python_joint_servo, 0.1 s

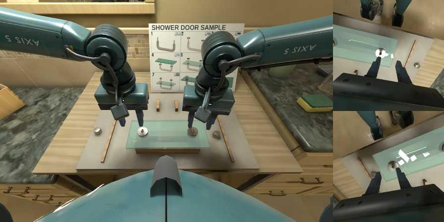R joints 113 34 -106 123 -76 78 -88, 347 -97 129, 0 0 -100, 14 99 0, 42. L joints 117 34 -109 122 -73 76 -98, 348 99 139, 0 0 -100, 0 100 0, 41. Torso joints 324. Base. Head 0 48. Camera 108 -1 450, 67 0 -74, 0 -100 0
right.servo_j([1.966, 0.594, -1.855, 2.140, -1.321, 1.358, -1.529])
right.gripper.move(0.042)
left.servo_j([2.040, 0.595, -1.901, 2.137, -1.267, 1.324, -1.706])
left.gripper.move(0.041)
torso.move(0.324)
base.move(0.000, 0.000, 0.000)
head.move(-0.002, 0.836)

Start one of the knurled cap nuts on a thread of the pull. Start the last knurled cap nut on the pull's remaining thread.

right.servo_j([1.981, 0.653, -1.878, 2.142, -1.319, 1.363, -1.438])
left.servo_j([2.032, 0.736, -1.952, 2.149, -1.315, 1.342, -1.828])
